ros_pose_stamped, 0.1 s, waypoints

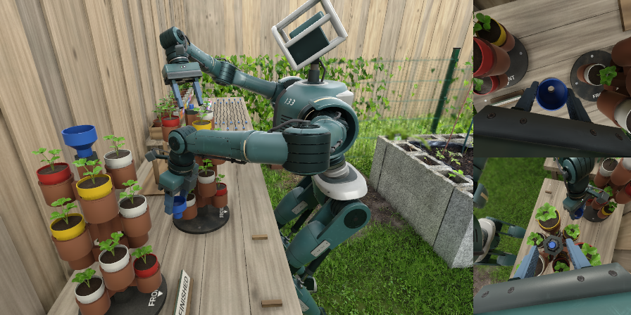R 446 110 420, -24 44 -86, 88 48 0, 54. L 489 302 179, 23 -13 -96, -50 -87 0, 53. Base. Camera 341 955 611, -4 -91 -41, -100 5 -2
right_pose: {position: {x: 0.4455, y: 0.1100, z: 0.4204}, orientation: {x: -0.492, y: -0.831, z: -0.134, w: 0.223}}
right_gripper: {position: 0.0542}
left_pose: {position: {x: 0.4885, y: 0.3020, z: 0.1793}, orientation: {x: 0.958, y: -0.256, z: 0.128, w: 0.035}}
left_gripper: {position: 0.0527}
base: {forward: 0.0000, left: 0.0000, turn_left: 0.000}

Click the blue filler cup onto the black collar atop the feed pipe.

right_pose: {position: {x: 0.4433, y: 0.0962, z: 0.4294}, orientation: {x: -0.487, y: -0.834, z: -0.131, w: 0.223}}
left_pose: {position: {x: 0.4837, y: 0.2944, z: 0.2073}, orientation: {x: 0.956, y: -0.263, z: 0.129, w: 0.034}}
left_gripper: {position: 0.0441}
base: {forward: -0.0005, left: 0.0001, turn_left: 0.000}
